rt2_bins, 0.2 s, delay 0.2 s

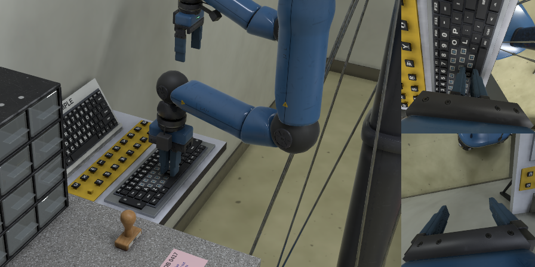R 511 -260 146, 0 0 -100, 0 100 0, 94. L 358 151 29, 1 0 -100, -100 0 -1, 16. Base. Camera -233 1360 952, 33 -79 -52, -91 -42 5

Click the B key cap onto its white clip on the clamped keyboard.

0 128 128 128 128 128 128 0 128 128 128 128 128 128 172 128 128 128
